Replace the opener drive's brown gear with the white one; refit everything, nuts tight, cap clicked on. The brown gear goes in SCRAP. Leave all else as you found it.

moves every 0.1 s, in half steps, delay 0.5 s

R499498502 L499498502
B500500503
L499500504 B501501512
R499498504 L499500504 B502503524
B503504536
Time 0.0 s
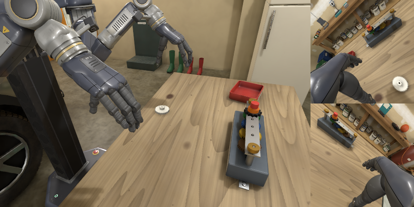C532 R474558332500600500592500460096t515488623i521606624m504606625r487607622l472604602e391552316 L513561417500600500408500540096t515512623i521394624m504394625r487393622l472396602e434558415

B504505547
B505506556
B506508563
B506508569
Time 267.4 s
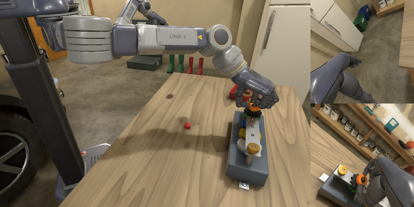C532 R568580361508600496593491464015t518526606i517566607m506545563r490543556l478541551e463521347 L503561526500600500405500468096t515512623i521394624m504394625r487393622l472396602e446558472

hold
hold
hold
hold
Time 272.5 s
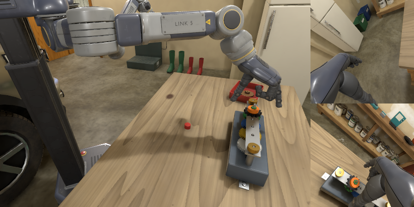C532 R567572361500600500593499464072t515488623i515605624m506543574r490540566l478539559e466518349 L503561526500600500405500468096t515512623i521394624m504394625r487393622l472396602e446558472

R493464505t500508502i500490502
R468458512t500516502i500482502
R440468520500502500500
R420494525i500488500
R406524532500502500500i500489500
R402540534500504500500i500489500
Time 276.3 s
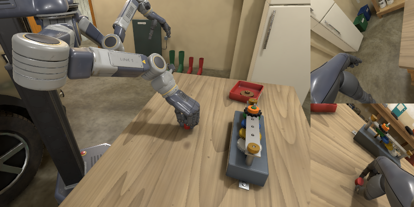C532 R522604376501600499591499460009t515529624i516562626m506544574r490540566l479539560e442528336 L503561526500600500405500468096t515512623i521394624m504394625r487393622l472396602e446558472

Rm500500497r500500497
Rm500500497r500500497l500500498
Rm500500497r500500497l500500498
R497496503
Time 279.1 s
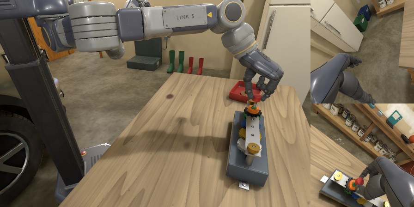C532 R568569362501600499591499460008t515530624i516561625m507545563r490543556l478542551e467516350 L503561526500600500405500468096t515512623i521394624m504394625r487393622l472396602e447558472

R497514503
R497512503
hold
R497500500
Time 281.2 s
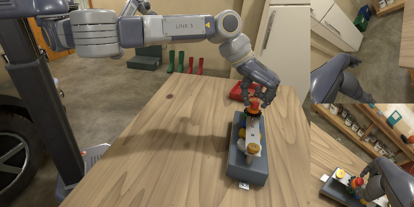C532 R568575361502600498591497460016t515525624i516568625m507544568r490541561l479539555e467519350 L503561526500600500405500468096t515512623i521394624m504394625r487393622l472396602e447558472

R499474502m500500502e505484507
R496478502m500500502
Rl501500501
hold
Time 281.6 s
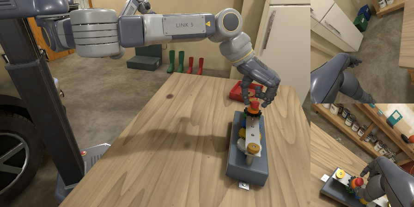C532 R568574362502600499591498460017t515525624i516569625m506544571r490541565l478539557e467519350 L503561526500600500405500468096t515512623i521394624m504394625r487393622l472396602e447558472

Rt500503500i500496500
R499498502t500504500
Ri500495500
Rt500504500i500495500
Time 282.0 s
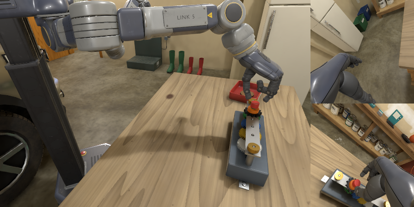C532 R568569362501600500591499460017t515525624i516569625m506543574r490541566l478539559e467516351 L503561527500600500405500468096t515512623i521394624m504394625r487393622l472396602e446558472

Ri500495500
Rt500503500i500495500
Rt500503500i500495500
Rt499503500i500495500
Rt499504500i500495500
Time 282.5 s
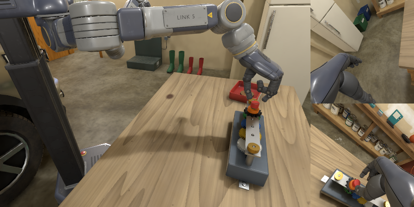C532 R568569362501600500591499460011t515528624i516566625m506543574r490541566l479539560e467516351 L503561526500600500405500468096t515512623i521394624m504394625r487393622l472396602e446558472

Rt500504500i501494500
Rt500504500i501494500
Rt500504500
Rt500504500
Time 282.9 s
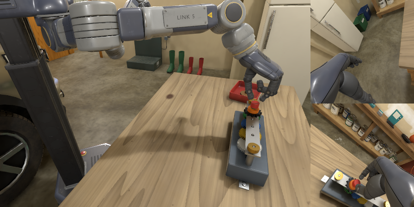C532 R568569362501600500591499460005t516532624i516560626m506543574r490541566l479539560e467516351 L503561526500600500405500468096t515512623i521394624m504394625r487393622l472396602e446558472

R497502500t500504500
R497506500t500505500
R497508500t500502500i500498500
R496508502t501505498i501495498m500500498r500500499l500500499
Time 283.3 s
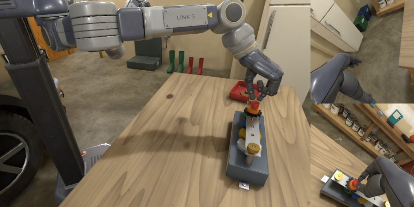C532 R568569362501600500591499460000t515536624i517554626m506543574r490541566l479539560e467516351 L503561526500600500405500468096t515512623i521394624m504394625r487393622l472396602e446558472

R497510503i501493498m500500497r500500497l500500497
R497514500t501508497i502490497m500500497
R497518500m500500497r500500497
R497522500i501492497m500500497r500500497l500501498
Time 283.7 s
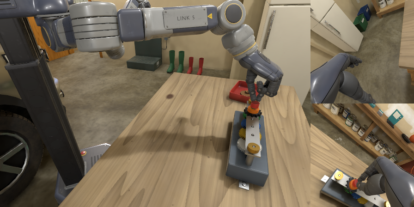C532 R568570362501600500591499460000t515539625i517551626m506543574r490541566l479539560e467516351 L503561526500600500405500468096t515512623i521394624m504394625r487393622l472396602e446558472

R497522500t501508498i500497499
R497526500t501513496i501491496m500500497r500501498l500501498
Rt502514496i502490496m500500497r500501498l500501498
Rt502515495i502489495r500501498l500501498
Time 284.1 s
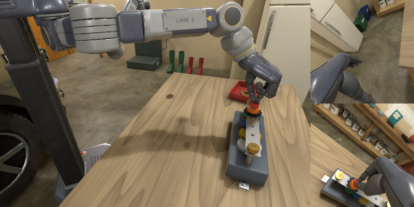C532 R568571362501600500592499460000t515538624i517549625m506544571r490541563l479539557e467517351 L503561527500600500405500468096t515512623i521394624m504394625r487393622l472396602e446558472

R497528500t501516495i501487495m500500497r499501497l500501498
Rm500501498l500501498
R499524502i498489495m500501498r500501498
R497512500m500501498r500501498l500500499
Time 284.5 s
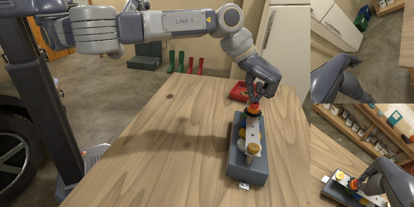C532 R569571362502600500591498460000t514537625i518547624m506544568r490541561l479540555e467518351 L503561527500600500405500468096t515512623i521394624m504394625r487393622l472396602e446558472

R497498497t503515495
R498496496l500500499
R497496497e500522497
R496494499e503532497
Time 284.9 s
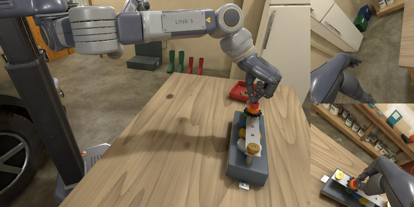C532 R568572362502600500591498460000t514538625i522545624m506544565r490542558l478542552e468518351 L503561527500600500405500469096t515512623i521394624m504394625r487393622l472396602e446558472

R496476499t503509497i499495498m500500501r500500501l501499501e507522501
R496446502t503491500i498513502m500499506r500497503l500499501
R484428510t503475500i498532503m500499509r500497506l501497505
R468422515t503472500i498533501m500501508r500499506l500498505
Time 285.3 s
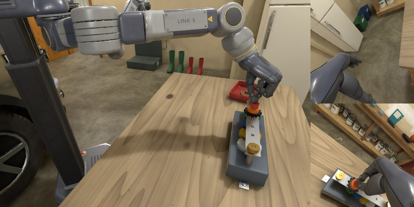C532 R569571362500600500592500460000t513538625i519545624m506545563r490543556l478542551e468518351 L504561527500600500405500468096t515512623i521394624m504394625r487393622l472396602e446558472

R455426519i498528500m500500506r500500504l501499504
R446436525498500499500t500490499r500500502
R452450522i499505499m500499502r500500502l501500502e481492489
R464464517r500500502
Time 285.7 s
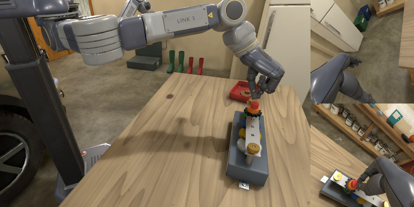C532 R568566362500600500591500460000t513538624i518548625m506544564r490542557l478541552e468521350 L504561526500600500405500468096t515512623i521394624m504394625r487393622l472396602e447558472

R481480510r500500502l500500502
R490492505500500500500r500500502l500500502
R496498502
hold
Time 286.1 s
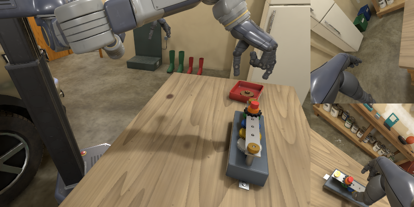C532 R560551365501600499591498459038t515511624i515583626m506544573r490540563l479539556e462514348 L503561526500600500405500468096t515512623i521394624m504394625r487393622l472396602e446558472

hold
R497498503
hold
hold
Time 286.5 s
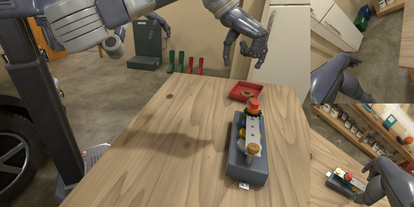C532 R555546368502600499591498459040t515509624i515584625m506544574r490540565l479539559e460514346 L503561526500600500405500468096t515512623i521394624m504394625r487393622l472396602e447558472

hold
hold
hold
hold
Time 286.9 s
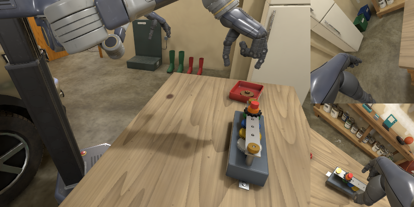C532 R555546367502600499591498459040t515509624i515584625m506544574r490540566l479539560e460514346 L503561526500600500405500468096t515512623i521394624m504394625r487393622l472396602e447558472

hold
hold
hold
hold
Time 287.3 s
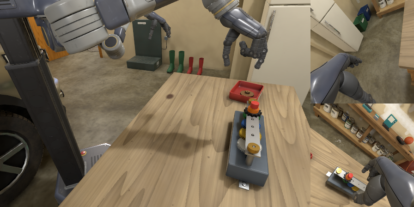C532 R555546368502600499591498459040t515509624i515584625m506544574r490540566l479539560e460514346 L503561526500600500405500468096t515512623i521394624m504394625r487393622l472396602e447558472

done
